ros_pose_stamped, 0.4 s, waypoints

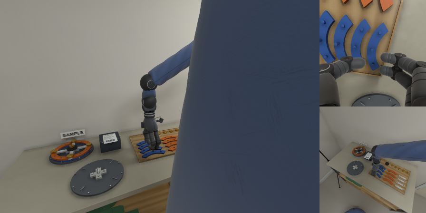R 711 -114 60, -1 0 -100, -100 7 1, 29, tips 0 -27 158, 15 25 160, -15 25 160. Base. Camera 64 229 491, 82 -51 -26, -53 -85 -1
pose: {position: {x: 0.7111, y: -0.1136, z: 0.0597}, orientation: {x: 0.682, y: -0.731, z: -0.002, w: 0.003}}
gripper: {position: 0.0291}
thumb: {thumb_x: 0.0000, thumb_y: -0.0266, thumb_z: 0.1585}
index: {index_x: 0.0152, index_y: 0.0251, index_z: 0.1602}
middle: {middle_x: -0.0152, middle_y: 0.0249, middle_z: 0.1602}
base: {forward: 0.0000, left: 0.0000, turn_left: 0.000}

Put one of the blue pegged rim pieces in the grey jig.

pose: {position: {x: 0.7110, y: -0.1166, z: 0.0132}, orientation: {x: 0.687, y: -0.727, z: 0.001, w: 0.002}}
gripper: {position: 0.0292}
thumb: {thumb_x: 0.0000, thumb_y: -0.0264, thumb_z: 0.1585}
index: {index_x: 0.0152, index_y: 0.0249, index_z: 0.1602}
middle: {middle_x: -0.0152, middle_y: 0.0248, middle_z: 0.1603}
base: {forward: 0.0000, left: -0.0001, turn_left: -0.001}
